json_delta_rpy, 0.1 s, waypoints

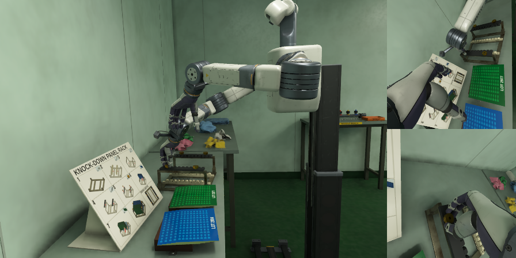R 618 18 953, 0 0 -100, 62 -79 0, 18, tips 13 30 123, 24 63 125, 6 62 125, -10 43 56, -22 42 51. L 476 294 1175, 0 0 -100, -64 77 0, 96, tips 15 12 123, 21 -106 124, 4 -106 125, -13 -107 122, -28 -104 102. Base. Camera 357 1312 1336, 10 -98 -16, -99 -9 -5

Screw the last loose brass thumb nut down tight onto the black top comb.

{"right": {"position": {"x": 2.2, "y": -1.4, "z": 0.0}, "rotation": {"roll": 0.0, "pitch": 0.0, "yaw": 1.2}, "grip": 0.04, "thumb": {"thumb_x": 0.7, "thumb_y": 4.9, "thumb_z": -1.5}, "index": {"index_x": -0.2, "index_y": -1.8, "index_z": -0.5}, "middle": {"middle_x": 0.1, "middle_y": -2.4, "middle_z": -1.4}, "ring": {"ring_x": -0.1, "ring_y": -0.4, "ring_z": 0.1}, "little": {"little_x": 0.7, "little_y": -1.1, "little_z": 1.0}}, "left": {"position": {"x": 0.3, "y": 0.6, "z": -0.1}}, "base": {"forward": 0.0, "left": -0.5, "turn_left": 0.0}}
